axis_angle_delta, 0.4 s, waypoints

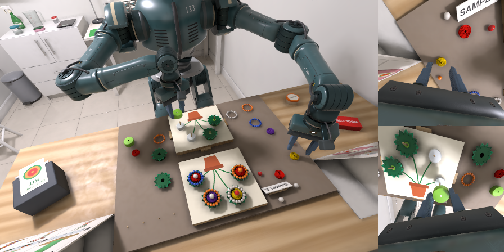R 375 -73 112, 0 0 -100, 43 -90 0, 39. L 619 281 65, 0 0 -100, -62 -78 0, 43. Base. Camera 875 -102 568, -67 9 -74, 23 97 -9

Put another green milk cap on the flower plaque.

right position: 0.8 0.4 -2.6; gripper: 3.0
left position: -0.1 -0.1 -2.1; rotation: 0.79 -0.60 -0.11 0.2
base: 0.0 0.0 0.0
